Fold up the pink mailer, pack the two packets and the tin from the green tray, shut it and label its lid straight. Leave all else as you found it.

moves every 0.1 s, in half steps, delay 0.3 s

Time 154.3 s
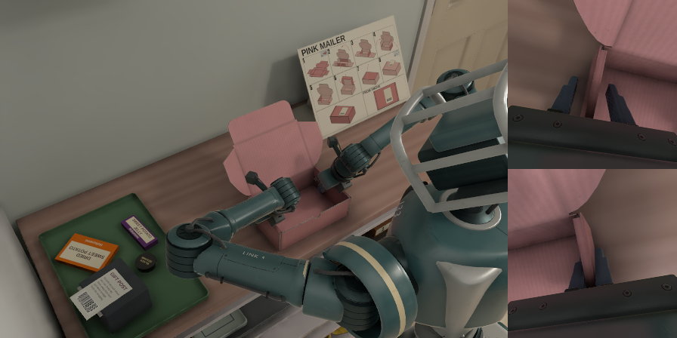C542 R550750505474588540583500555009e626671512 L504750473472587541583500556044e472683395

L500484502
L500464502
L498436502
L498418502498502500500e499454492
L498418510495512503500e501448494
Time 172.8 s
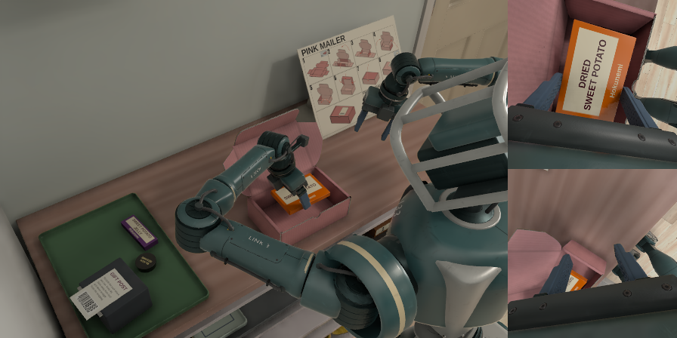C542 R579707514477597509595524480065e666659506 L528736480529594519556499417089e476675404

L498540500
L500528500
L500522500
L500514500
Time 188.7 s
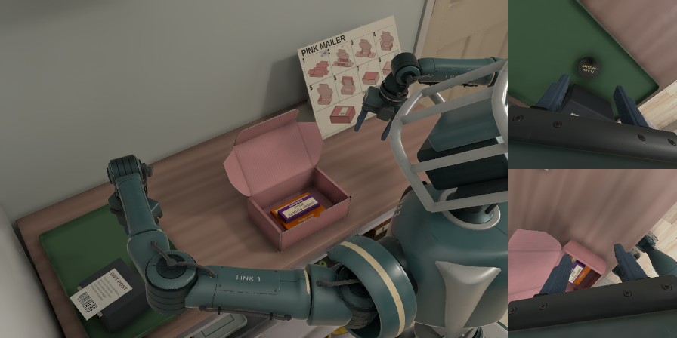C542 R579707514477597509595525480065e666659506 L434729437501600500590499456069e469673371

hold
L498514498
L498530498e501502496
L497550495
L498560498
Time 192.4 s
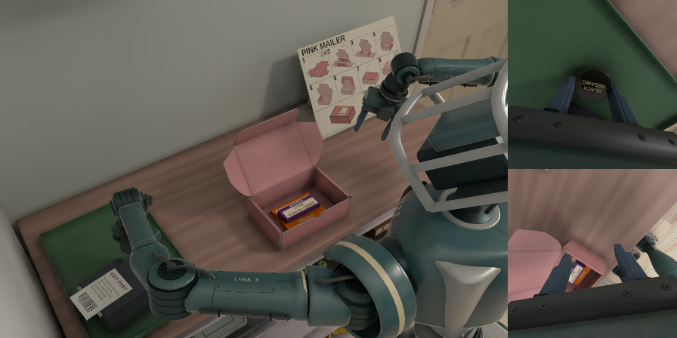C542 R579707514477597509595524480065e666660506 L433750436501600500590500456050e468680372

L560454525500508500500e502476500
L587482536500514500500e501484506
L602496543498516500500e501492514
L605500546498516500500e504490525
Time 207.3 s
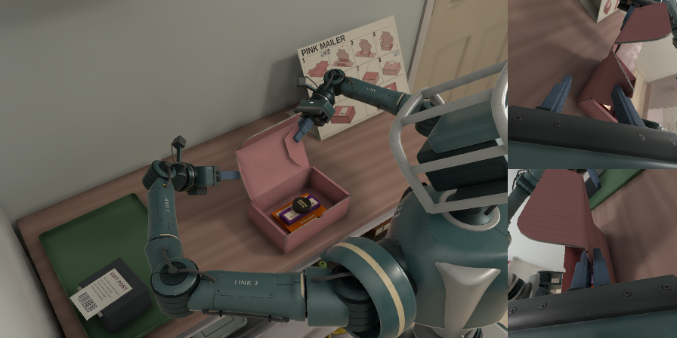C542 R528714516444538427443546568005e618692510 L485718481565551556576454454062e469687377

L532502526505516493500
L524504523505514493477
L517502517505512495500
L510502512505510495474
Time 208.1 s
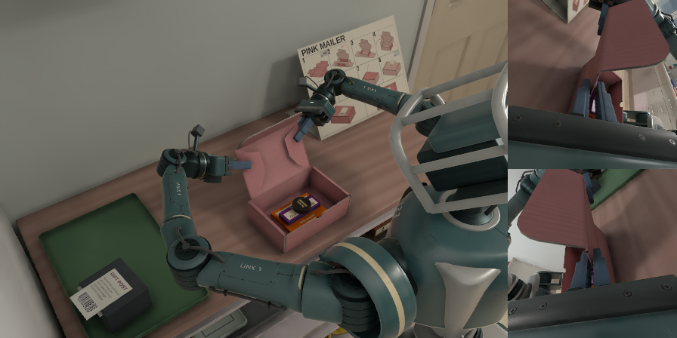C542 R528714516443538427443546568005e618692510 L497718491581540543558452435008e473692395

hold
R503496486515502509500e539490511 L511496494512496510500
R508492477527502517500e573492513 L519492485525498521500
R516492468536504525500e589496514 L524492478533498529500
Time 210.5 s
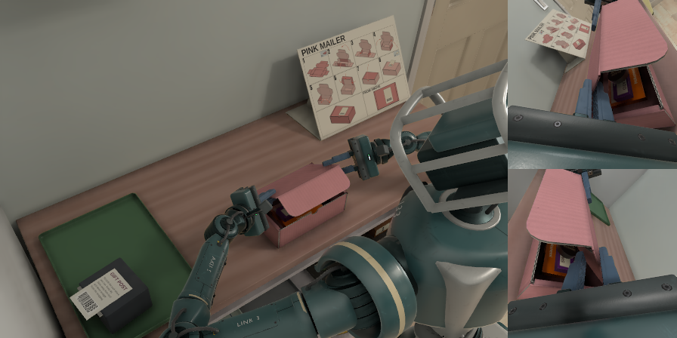C542 R549722495405526480468419549022e675702502 L514725471554527580532581451005e473702354

R544488480504506468500
R532488467504510458493
R530488461504510454500
R526488458507512452491e480470519
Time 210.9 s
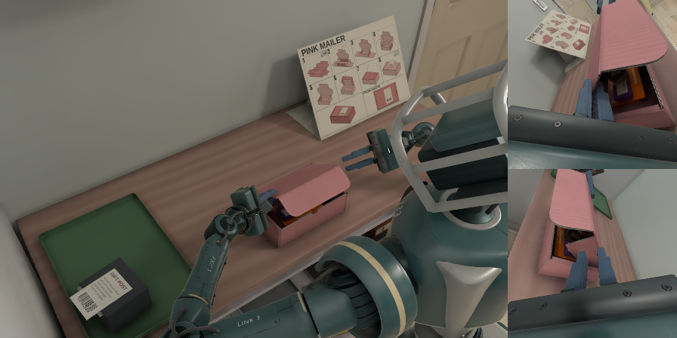C542 R562719496408534482461421548016e686696496 L514725471555527579532581451005e473702354

R525488452508514447500
R522486447507516438500
R500486447507514450500
R465490447503508472500
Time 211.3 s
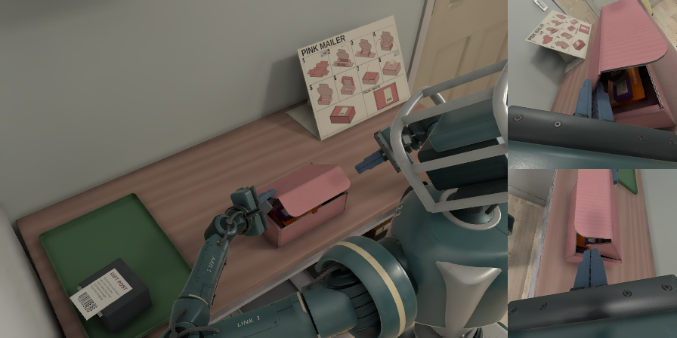C542 R569716488424564492441436548000e686687498 L514725471555527579532581451005e473702354

R432496447500502488500
R410498449e357488535
R402500449e357482516
R403500452500500500500e367488504
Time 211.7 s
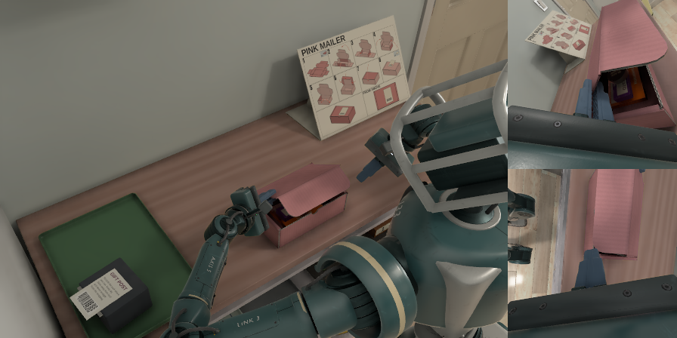C542 R566714476445584501428453551000e664682510 L514725471555527579532581451005e473703354

R418500459
R444500471
R470500486
R489500496
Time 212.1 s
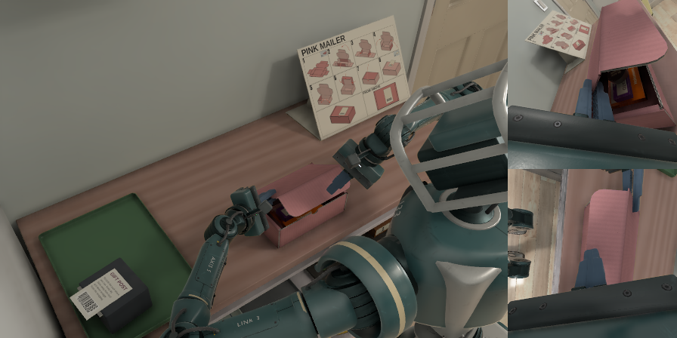C542 R545713465446584501428453551000e634679513 L514725471555526579532581451005e473702354

hold
hold
hold
R497510508500498500500
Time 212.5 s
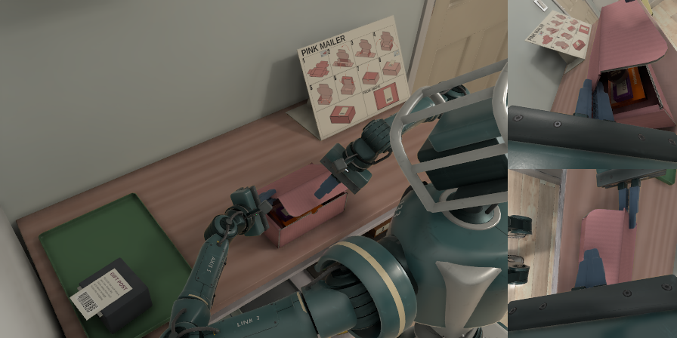C542 R540713462446584501428453551000e624679512 L514725471555527579532581451005e473702354

R491520517500496500500
R488526522500496500500
R487526526500496500500
R487528524
R488530522500498500500
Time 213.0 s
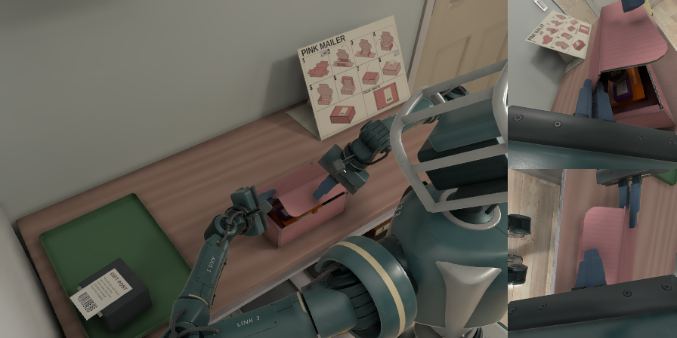C542 R539716464446584500427453550000e625681512 L514725471555527579532581451005e473703354

R485528524
R486524522
R492522513 L502506500502500498500
R497520506 L502508498506500501500
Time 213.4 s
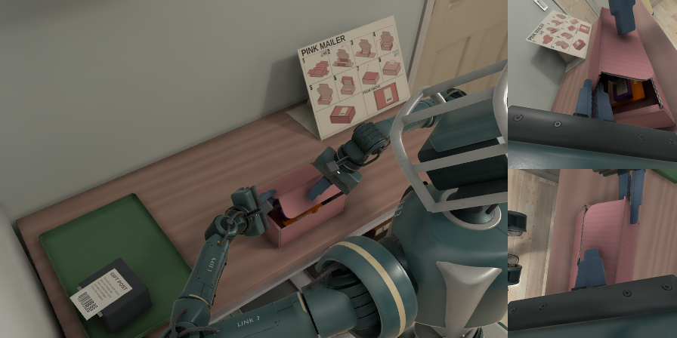C542 R536722469446584498426453548000e627685512 L514725471555526579532581451005e473702354

R500522502 L505510495508502501500
R500524500 L503510494510502502500
R500524500 L503512494509502504500
R500522500 L503512494509502504500
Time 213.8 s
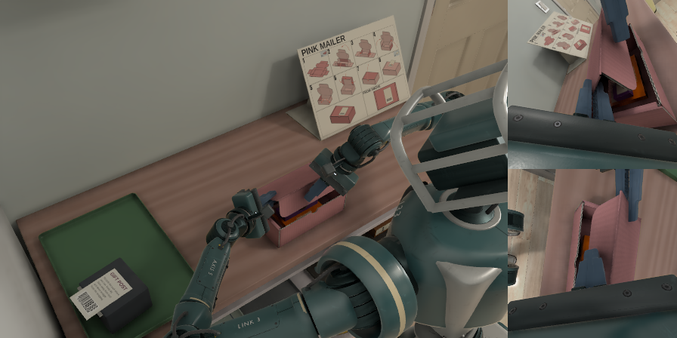C542 R535725470446584498426453548000e627687512 L514726471554525581529584455005e474704354

R500520500 L503512494509502504500
R500516498 L503512494509502504500
R500510498 L503512494508502501500
R500504498 L503510494506502501500
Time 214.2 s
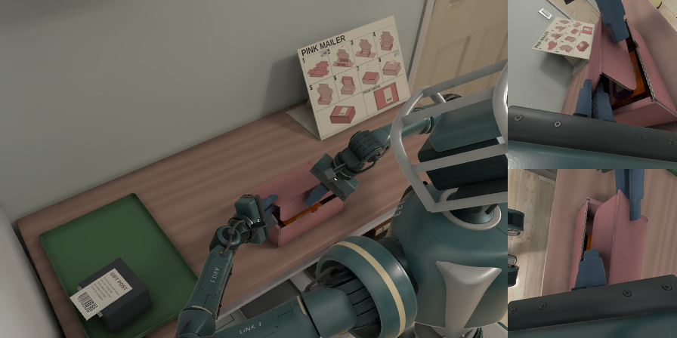C542 R536728469446584498426453548000e627689512 L515728470552521583523590463005e475707352

R500502498 L503510496504502501500
R502496498 L503510496504502501500
R503484496 L502510498504502501500
R505470495 L502510498502502500500
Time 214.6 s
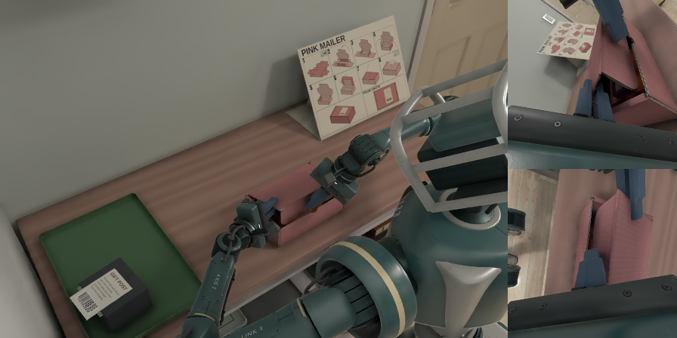C542 R536730468446584498426454548000e627690512 L515730469552517584520593468005e477711350

R506460501 L502508498500502500500
R506458509
R504454521
R500456531
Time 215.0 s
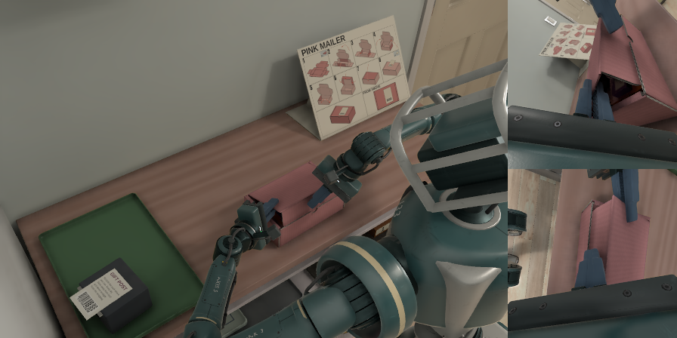C542 R537727467446584498426453548000e627689512 L515731469551516584518594471005e478713349

R493474535
R485496536
R482516531e502502500
R485528524 L500506498
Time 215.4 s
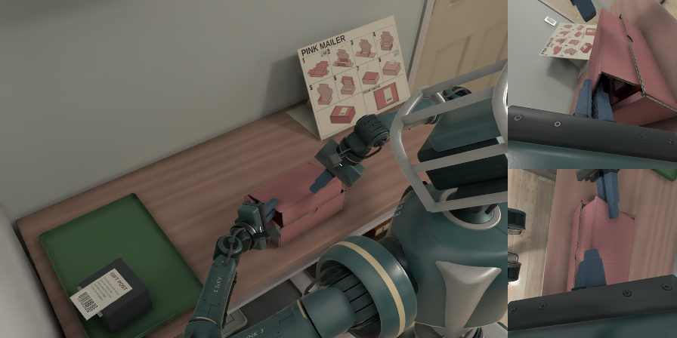C542 R538717472446584498426453548000e630684513 L516731469551516584518594471005e478713349

R492528511
R500524500
R503514496
hold
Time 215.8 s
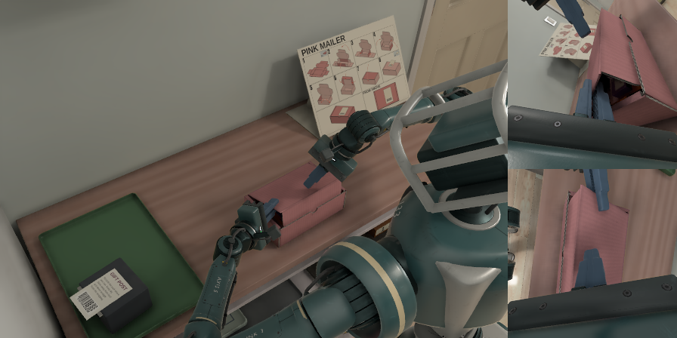C542 R535721478446584498426453548000e631684513 L516731469551516584518594472005e478713349

hold
hold
L498504498500496498515
L495504495500492498500
L484502489500488502500
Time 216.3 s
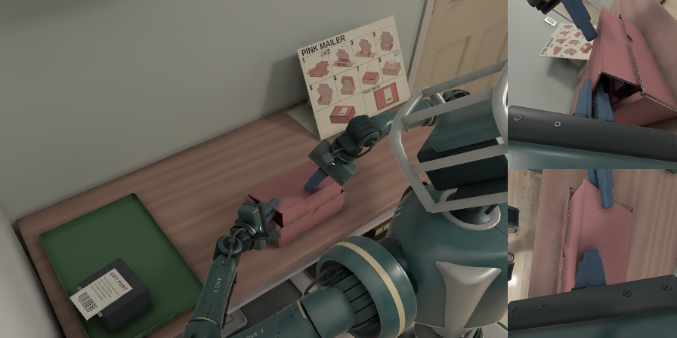C542 R535723478446584498426453548000e631686513 L516731469551516584518594472005e478713349

L471498482497484508500
L451500469491478517500
L439502458488476520500
L444502461491480517500
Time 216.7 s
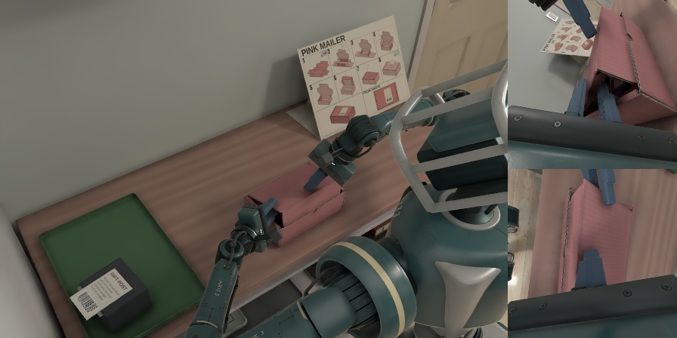C542 R535723478446584498426453548000e631686513 L514731468547516587519594473020e479712347

L459502468499486508500
L469502472501488504500
L469504472503490505500
L468500474503490505500
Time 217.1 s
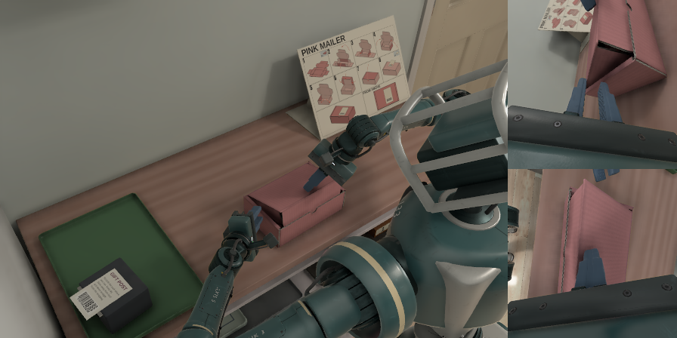C542 R535723478446584499426453548000e631686513 L503731460530527592512594468020e477698338

R500504498 L469504472504490503500
R500508498 L469502472504490503500
R503512496 L469504472503490505500
R502514498 L469502472503490505500
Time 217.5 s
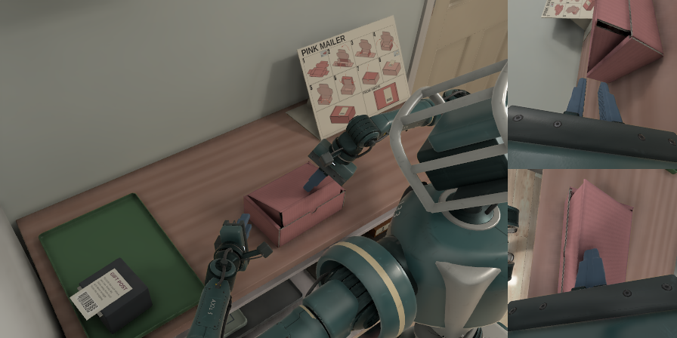C542 R535723478446584498426453548000e631686513 L497732454522526594511595471020e481697330

R502514498500498500500 L469502472503488505500e533518465
R502516498 L462502465503486505500e544528459
R505524497500498500500 L443502447507482507500e571548446
R505530497 L424504429508476510500e596566442
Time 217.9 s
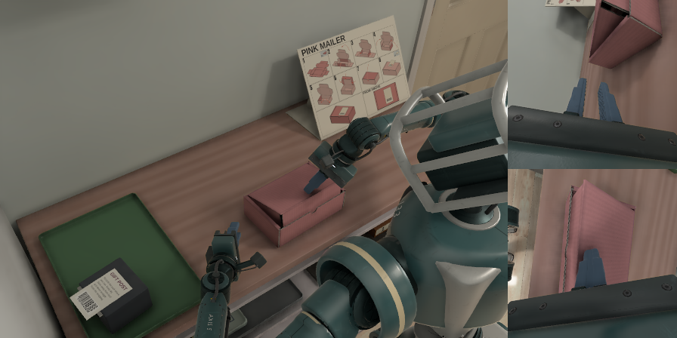C542 R535725478446584498426453548000e631687513 L490732448515524596510596474020e487699323

R505532497 L419506422508474510500e608578455
R505532497 L419506422508472510500e610586476
R505530497 L418504424510472510500e606590499
R502522498 L420504424508474510500e594586517
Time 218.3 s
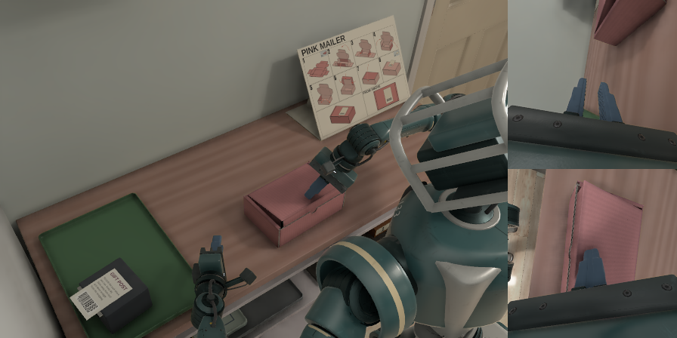C542 R536730477446584498425453547000e632689513 L479732437501521598507598479020e502709313

R500512498 L421506422507472505500e577572526
R500502500 L419506422508472503500e553548522
R500486500 L419506422508472503500e534528516
R504464503498502498500 L419506420508470503506e521522516
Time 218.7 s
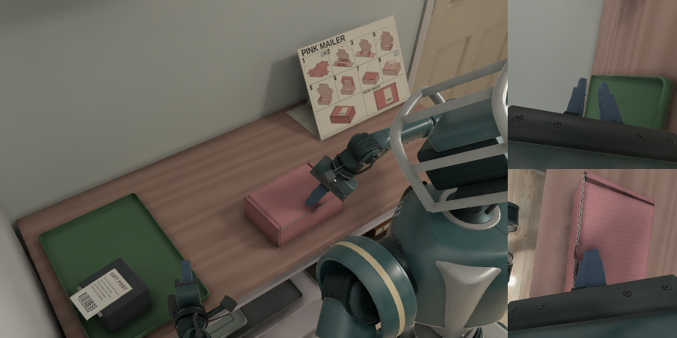C542 R537735476445584498425453547000e633692512 L462733420480514597503599486020e524727312

R514444513496508499500 L419504420508470503500e519532528
R532444526490516498512 L419506420508470503500e510534534
R554462547484530497500 L423506423508472503500
R572480562478542496521 L426506429508472501500
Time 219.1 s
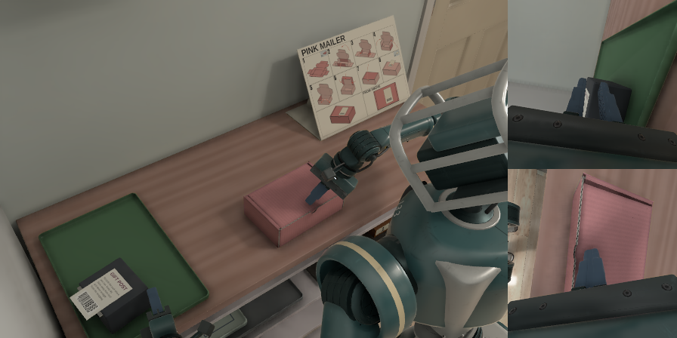C542 R537732476446584498425453548000e633691513 L445734402459508591503600492024e532735316

R579488567477546494500 L433504445506476501500
R579488567477544494513 L444506471504484503500
R581488568477546494500 L457508500
R581490570476546496509 L474506518500496500500
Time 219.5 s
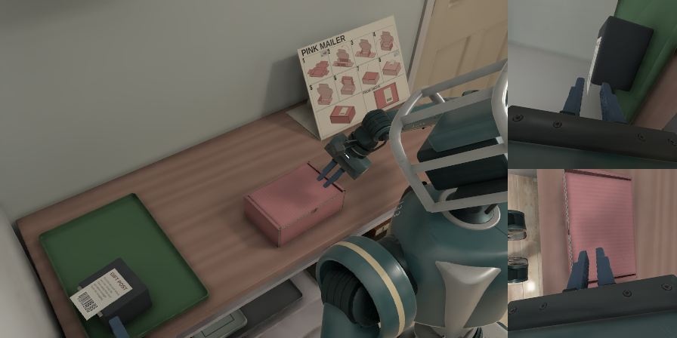C542 R548723486448585500437461567017e646687513 L428736385441502581501600498026e533741323

R579490567476546496500 L491502515
R581488568477546494510 L499500506
R581488570477546494500
R579488567477544494512e554482471
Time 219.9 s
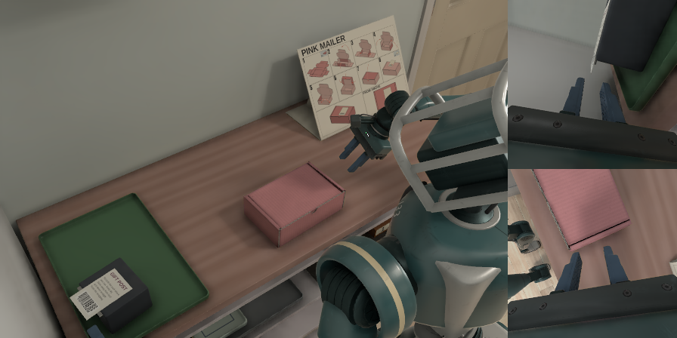C542 R565721501451587502463477590039e665686509 L418737383435500576500600500026e528742327

R576490563477542494500
R567490555480538496500
R549494542486528497500
R530496526492518497500
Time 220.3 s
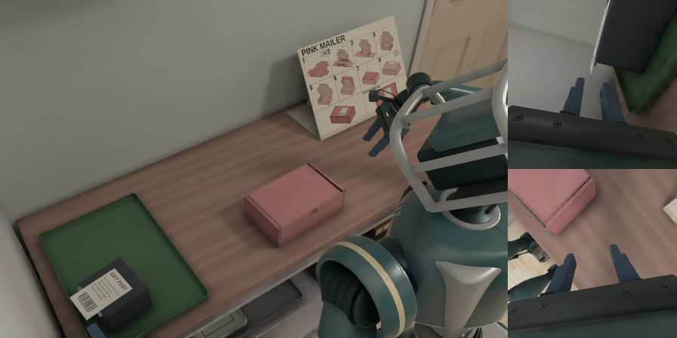C542 R582718516456590501494496600058e679683503 L418737384435500576500600500026e527742326

R512498510
hold
R500500500500500500500
hold
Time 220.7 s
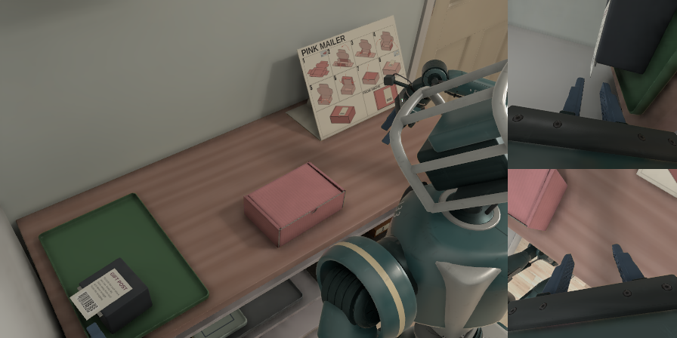C542 R593717525458591501516507598060e685682499 L418737384435500576500600500026e527742326

L497500506
L492496519
L486494532
L479494535
L476496532500500500494
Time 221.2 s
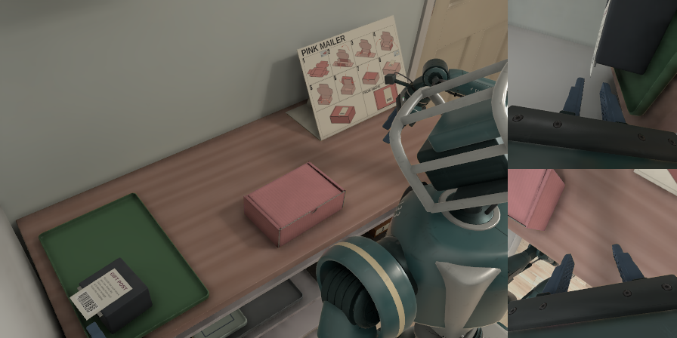C542 R593716525459591501517507598060e685682499 L418737385435500576500600500026e527742326

L479500527
L484500521
L492500511
hold
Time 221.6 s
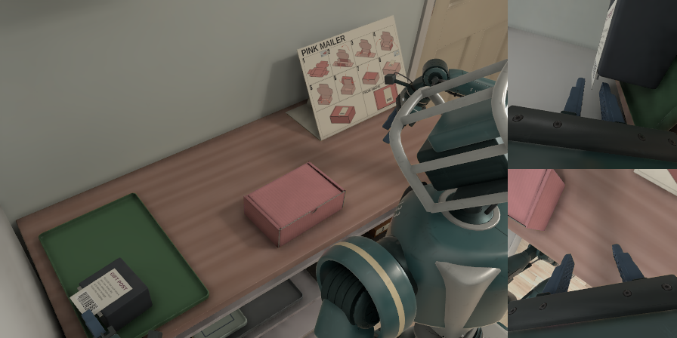C542 R593717525459591501517507598060e685682499 L413736392435500576500600500020e522742329

hold
L500500500500500500490
hold
hold
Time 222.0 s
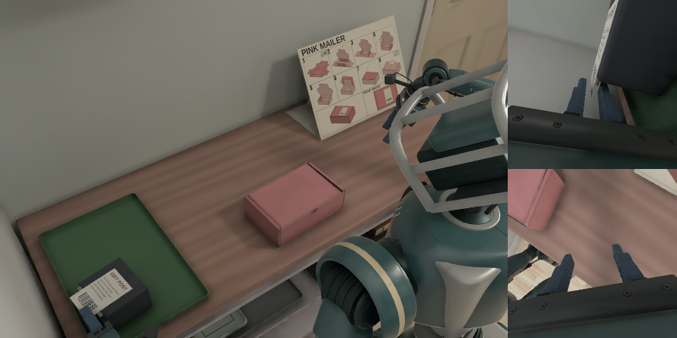C542 R593717525459591501517507598060e685682499 L412736394435500576500600500020e519742330

hold
L500500500500500500491
hold
hold
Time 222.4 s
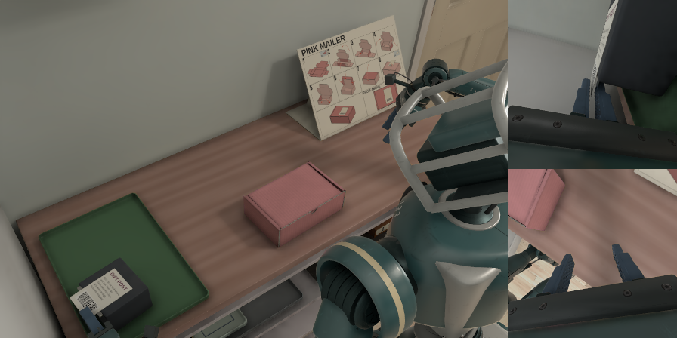C542 R593717525459591501517507598060e685682499 L412736394435500576500600500009e519742330

hold
hold
hold
hold
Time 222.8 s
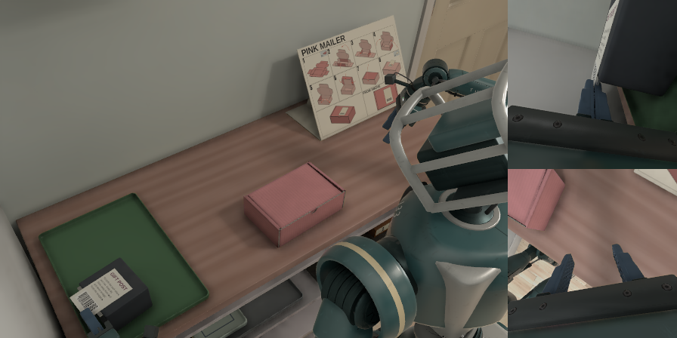C542 R593717525459591501517507598060e685682499 L412736394435500576500600500000e519742330

Le504508513
Le505516525
L498500498e504516525
L493498493
L488490488
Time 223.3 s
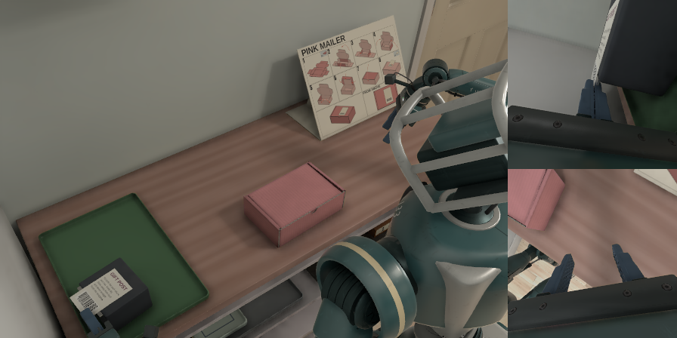C542 R593716525458591501517507598060e685682499 L412736394435500576500600500000e519742331

L486476487502496500500
L493460495500494500500
L497440495500490500500
L500430500500488498500
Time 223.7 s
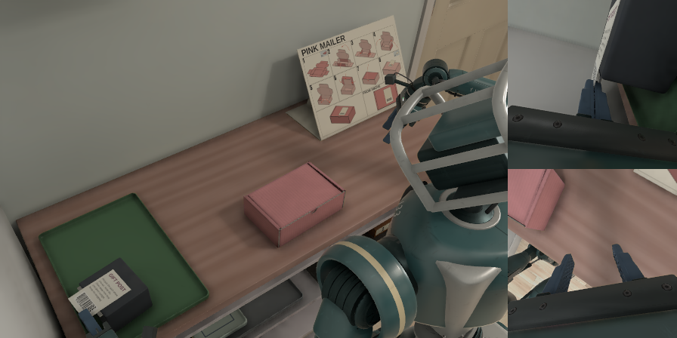C542 R593717526459591501517507598060e685682499 L410735392434500576500600500000e519744334

L510446510496490497500
L521462520495494495500e485432436
L529474528495498493500e486442453
L541484542493500493500e499492492
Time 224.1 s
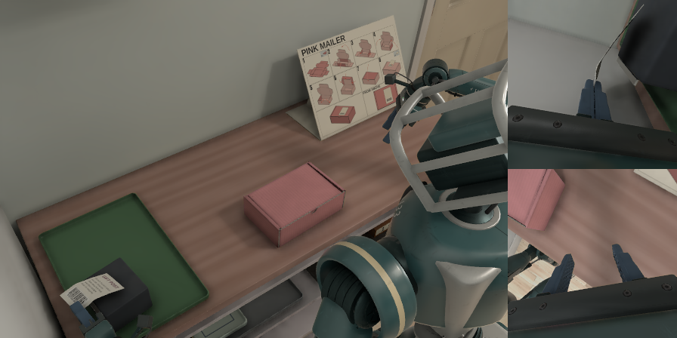C542 R593717525459591501517507598060e685682499 L409724392430501571501600500000e517737326

L549492552490502490500
L553496554488502488500
L565498565484502485500
L577498577483502483500
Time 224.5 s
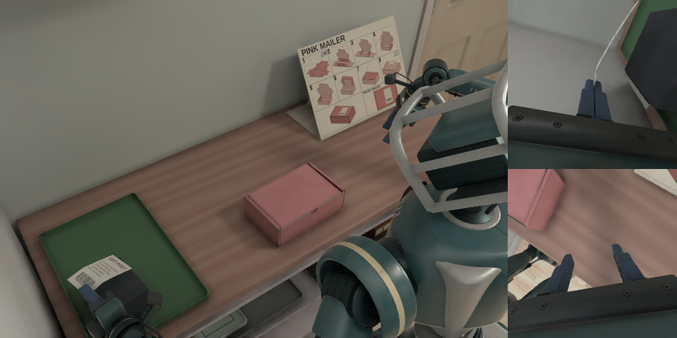C542 R593717525459591501517507598060e685682499 L416718398428507569505600495000e515728317

L581494580483502483500
L583494580481502482500
L583496580481502482500
L583496580481504482500
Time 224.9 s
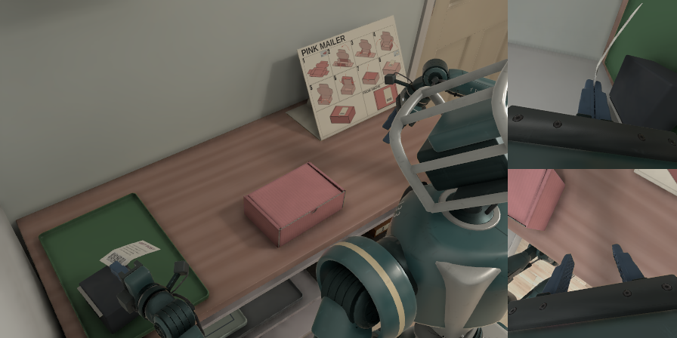C542 R593717525459591501517507598060e685682499 L429717412430522568516598485000e515738327

L585496581481504480500
L585496579481504480500e429482589
L585496579481504482500e439484609
L588496577481504482500e441472613
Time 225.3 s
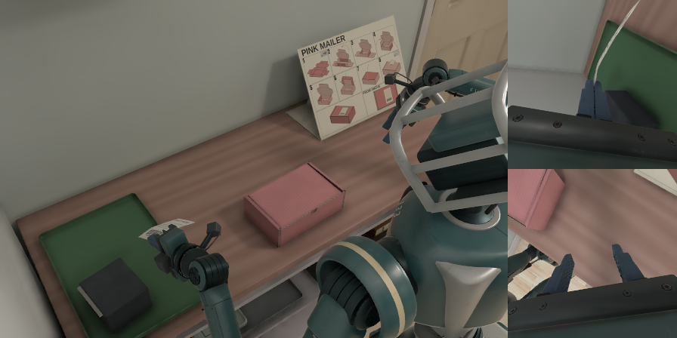C542 R593717525459591501517507598060e685682499 L447716430435540565528592472000e504738338

L590496574481504482500e441454611
L591498570481502480500e449444611
L590500561483496483500e467446614
L588502553484490485500e482450611
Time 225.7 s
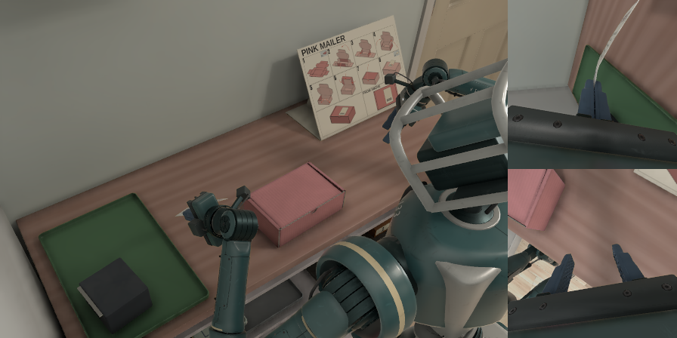C542 R593716525459591501517507598060e685682499 L465715447442556559540583460000e490734359

L570502539492482490500e485446591
L550500526497476493500e467410559
L538500517499472496500e456374543
L534502514499470496500e471364548
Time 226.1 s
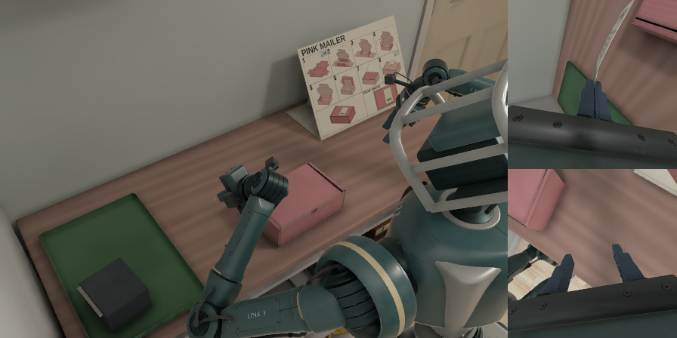C542 R593717525459591501517507598060e685682499 L483715460448570549551572452000e481722383

L542504516499464496500e492360564
L550504515501458496500e516364578
L554502516501454496500e539372585
L564504516499448496500e566390594
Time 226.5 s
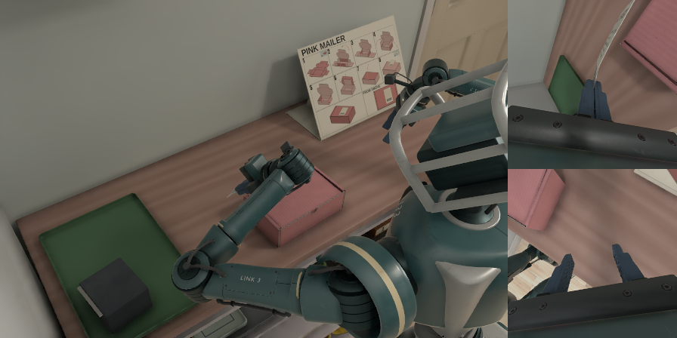C542 R593716525459591501517507598060e685682499 L492715465441572537562570463000e475699396

L580506517499438496500e593404603
L592508519499432496500e610428599
L598508520501428494500e614450586
L598510518501430494500e611468569
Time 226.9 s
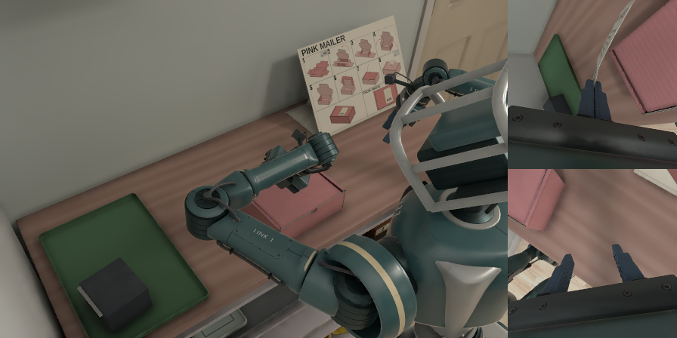C542 R593716525459591501517507598060e685682499 L504716469434573515572568486000e482672414

L598510518501432494500e609484559
L587508516501442494500e594494544
L565506512501458496500e566500526
L537504507501474496500e540500515
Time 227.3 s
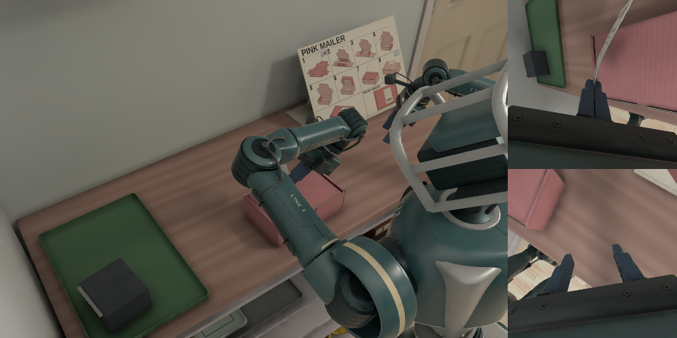C542 R593717525459591501517507598060e685682499 L524717474437575481571566524000e506660434

L516502503
hold
L500500500500500500500
hold
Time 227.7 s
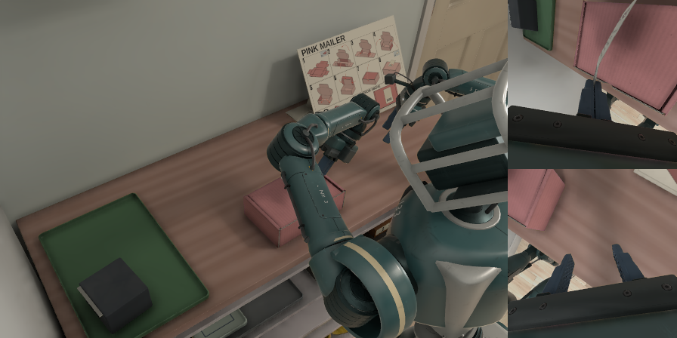C542 R593716526459591501517507598060e685682499 L538718477448576462561564547000e522659441

hold
L498510500
L496526501e506498501
L495538503e514494503
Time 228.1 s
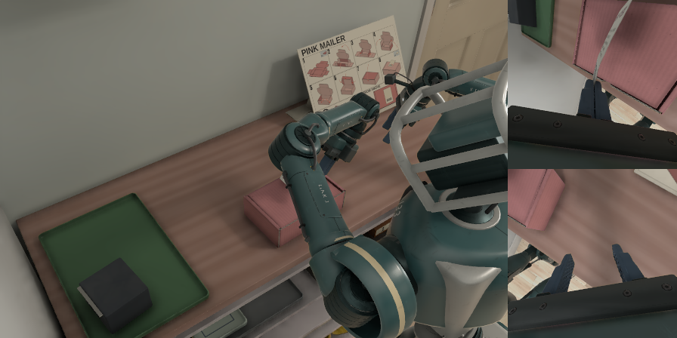C542 R593717525459591501517507598060e685682499 L539718477449577461560564548000e522659441

L499542504e518496503
L505540507501500496500e513506504
L510538510503500494500
L510536510503500494500
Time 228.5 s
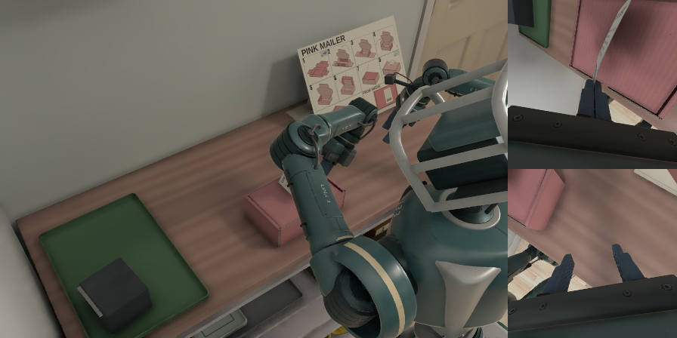C542 R593716525459591501517507598060e685682499 L538723477449577461560564547000e523659441

L511532506505500495500
L508526503511500486500
L502516500522500471500
L498504500530500461500
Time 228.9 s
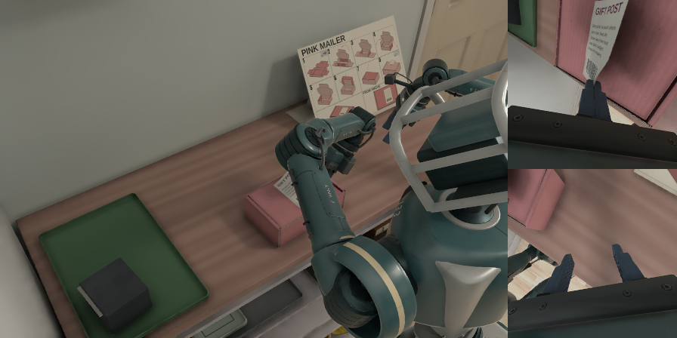C542 R593717526459591501517507598060e685682499 L540731479451578462562562548000e526662443

L498500500530500459500
L498500500530500459500e405504450
L500500500530500459500
L498500500530500461500
